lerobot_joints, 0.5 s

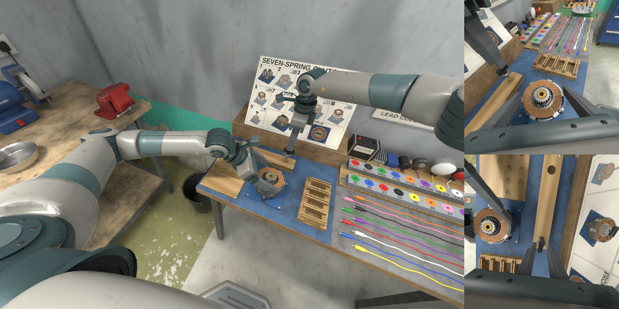R joints 97 9 -109 70 -77 75 -27, 702 -11 123, 0 0 -100, 100 -8 0, 28. L joints 57 44 -75 124 -123 52 14, 548 33 87, 30 -64 -71, -90 -43 0, 111. Torso joints 717. Base. Camera 131 29 633, 63 24 -74, 35 -94 0
{"right_j1.pos": 96.5, "right_j2.pos": 8.8, "right_j3.pos": -109.1, "right_j4.pos": 69.6, "right_j5.pos": -77.3, "right_j6.pos": 75.1, "right_j7.pos": -27.1, "right_grip.pos": 22, "left_j1.pos": 57.1, "left_j2.pos": 43.9, "left_j3.pos": -74.5, "left_j4.pos": 123.7, "left_j5.pos": -123.4, "left_j6.pos": 51.8, "left_j7.pos": 13.5, "left_grip.pos": 87, "t1.pos": 716.9, "forward.pos": 0.0, "left.pos": 0.0, "turn_left.pos": 0.0}

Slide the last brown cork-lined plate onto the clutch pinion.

{"right_j1.pos": 96.4, "right_j2.pos": 8.9, "right_j3.pos": -109.3, "right_j4.pos": 70.0, "right_j5.pos": -77.6, "right_j6.pos": 74.7, "right_j7.pos": -26.8, "right_grip.pos": 22, "left_j1.pos": 57.1, "left_j2.pos": 44.0, "left_j3.pos": -74.5, "left_j4.pos": 123.7, "left_j5.pos": -123.4, "left_j6.pos": 51.8, "left_j7.pos": 13.5, "left_grip.pos": 79, "t1.pos": 716.9, "forward.pos": -0.2, "left.pos": 0.0, "turn_left.pos": 0.0}
